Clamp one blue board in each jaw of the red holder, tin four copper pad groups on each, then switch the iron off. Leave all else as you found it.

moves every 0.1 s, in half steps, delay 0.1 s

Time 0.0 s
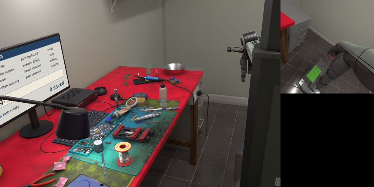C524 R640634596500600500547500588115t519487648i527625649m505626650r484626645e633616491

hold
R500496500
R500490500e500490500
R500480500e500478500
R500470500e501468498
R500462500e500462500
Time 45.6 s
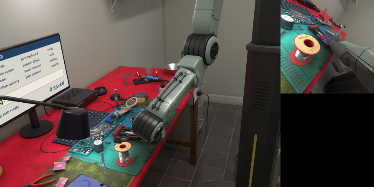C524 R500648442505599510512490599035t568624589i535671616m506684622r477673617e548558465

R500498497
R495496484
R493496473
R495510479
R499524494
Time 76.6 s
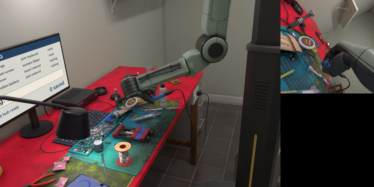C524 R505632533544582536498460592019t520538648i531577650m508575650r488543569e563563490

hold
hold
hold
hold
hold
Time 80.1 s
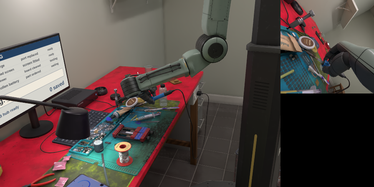C524 R505632533544582536498460592019t520538648i531577650m508575650r488543569e563563490

hold
hold
hold
hold
hold
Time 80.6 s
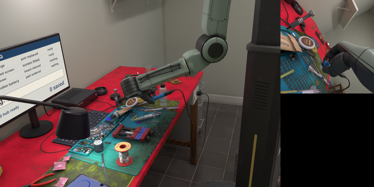C524 R505632533544582536498460592019t520538648i531577650m508575650r488543569e563563490

hold
hold
hold
hold
hold
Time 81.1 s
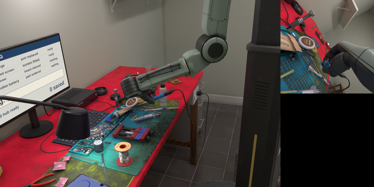C524 R505632533544582536498460592019t520538648i531577650m508575650r488543569e563563490

hold
hold
hold
hold
hold
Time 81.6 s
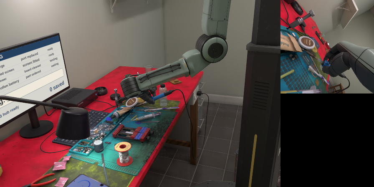C524 R505632533544582536498460592019t520538648i531577650m508575650r488543569e563563490

hold
hold
hold
hold
hold
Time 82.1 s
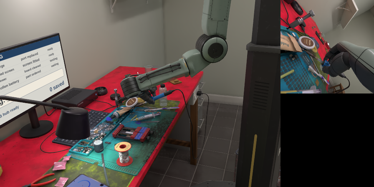C524 R505632533544582536498460592019t520538648i531577650m508575650r488543569e563563490

hold
hold
hold
hold
hold
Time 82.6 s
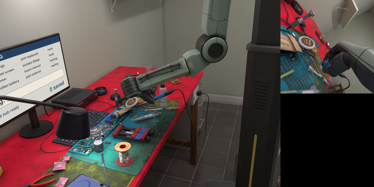C524 R505632533544582536498460592019t520538648i531577650m508575650r488543569e563563490

hold
hold
hold
hold
hold
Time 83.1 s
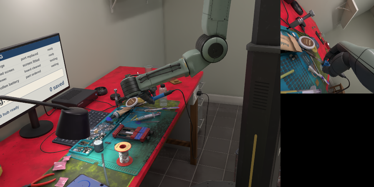C524 R505632533544582536498460592019t520538648i531577650m508575650r488543569e563563490

hold
hold
R501494498
R504486498
R506472495498500499500
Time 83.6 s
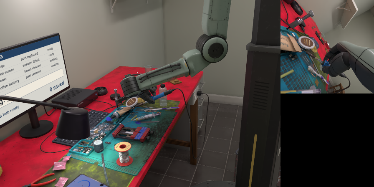C524 R505631533544582536498460592019t519538648i531577650m508575650r488543569e564563490

R506458495497498500500
R504442501493494500500
R505430514487488498500
R510426534484484495500
R518430553480480493500
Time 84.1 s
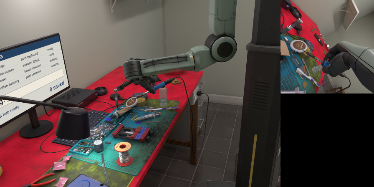C524 R507614536543585531490470595019t519538648i531577650m508575650r488543569e575563491

R528446570481482489500
R534464579483484485500
R523490581487482481500
R506514576489478477500
R487538559489476477500
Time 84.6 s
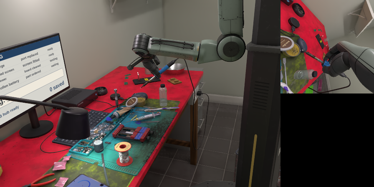C524 R514607554549583525472488595019t519538648i531577650m508575650r488543569e580563488

R473554540492478480500
R475558521496484485500
R481554509499490492500
R490542503500494497500
R497526500
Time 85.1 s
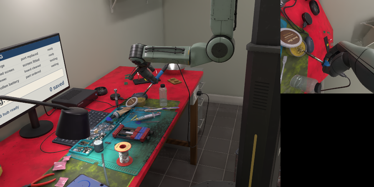C524 R509620562557577528458498591019t519538648i531577650m508575650r488543569e572563490

R500514500
R500506500
hold
hold
hold
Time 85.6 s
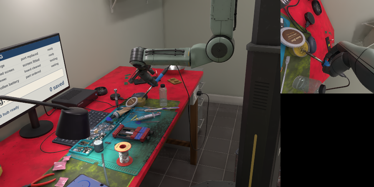C524 R509623562556578528457498590019t519539648i531577650m508575650r488543569e572563490

hold
hold
hold
hold
hold
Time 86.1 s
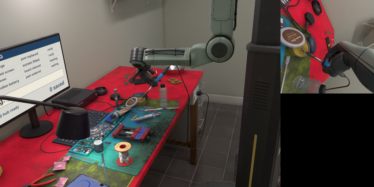C524 R509623562556578528457498590019t519539648i531577650m508575650r488543569e572563490

hold
R500490500
R502478497
R509458491500504500500
R519442484500506503500
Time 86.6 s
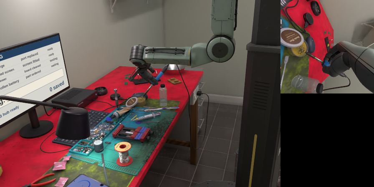C524 R509619562556578528457498590019t519538648i531577650m508575650r488543569e573563489

R528430468500510503500
R532430449500512503500
R522446429501510506500
R508466414501506506500
R488490407500500503500
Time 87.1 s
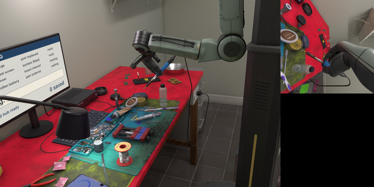C524 R515603548554581524465495593019t519539648i531577650m508575650r488543569e581563488

R476508404500492503500
R473522404499486504500
R478532405496482505500
R487540409495478506500
R497544412494474508500
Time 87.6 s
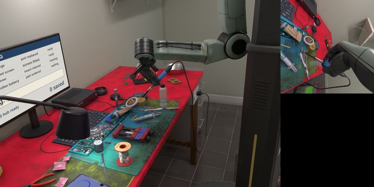C524 R510607522546583531454493588019t519539648i531577650m508575650r488543569e585562493

R507548416493472510500
R515548422492472511500
R519550432492474511500
R522550446490476510500
R515542462493482507500
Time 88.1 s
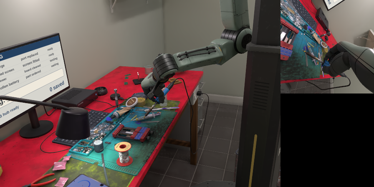C524 R513621501527589537432491572019t519539648i531577650m508575650r488543569e593559505

R508530479495492504500
R503518492
hold
R500502500498498499500
hold
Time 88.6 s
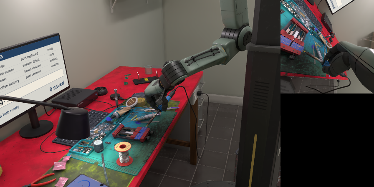C524 R513626498524590536429491570019t519539648i531577650m508575650r488543569e593559507

R500498500500500500500
hold
hold
R499506502
R500510503
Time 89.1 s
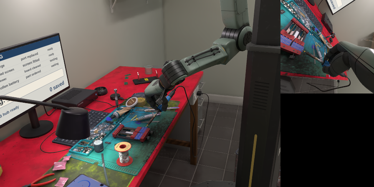C524 R513626498524590536429491570019t519539648i531577650m508575650r488543569e593559508

R500508503
hold
hold
hold
hold
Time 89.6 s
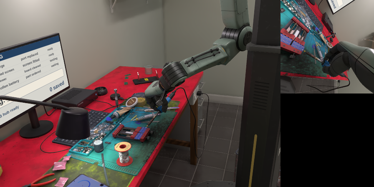C524 R513627499524590536429491570019t519539648i531577650m508575650r488543569e593559507

hold
hold
R498498499
R497494493
R497490490
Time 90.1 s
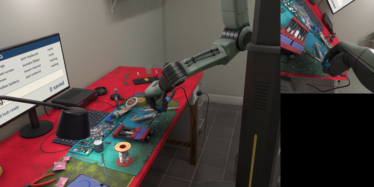C524 R513627498524590536429491570019t519539648i531577650m508575650r488543569e593559507

R495498489
R495506489
R497506493
hold
hold
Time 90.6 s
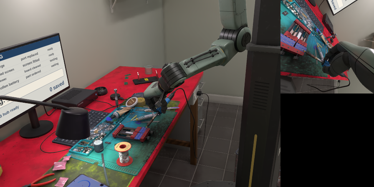C524 R512627496524590536429491570019t519539648i531577650m508575650r488543569e591560507

R500500500
hold
hold
hold
R498498499
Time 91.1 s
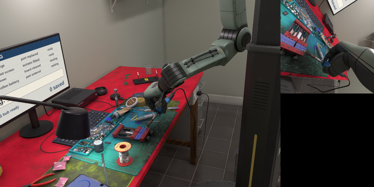C524 R512627496524590536429491570019t519539648i531577650m508575650r488543569e591560507

R498494496
R497490490
R495498489
R495506489
R497506493
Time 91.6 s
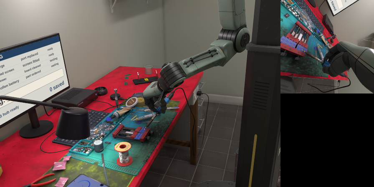C524 R511627494524590536429491570019t519539648i531577650m508575650r488543569e589560506

hold
hold
R500500500
hold
hold
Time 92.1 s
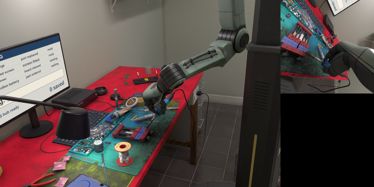C524 R511627494524590536429491570019t519539648i531577650m508575650r488543569e589560506

hold
hold
R498494496
R495490489
R495498486
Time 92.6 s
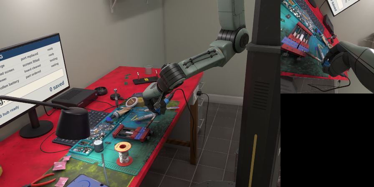C524 R511626492524590536429491570019t519539648i531577650m508575650r488543569e588560506

R495506489
R497506493
hold
R502500501
hold
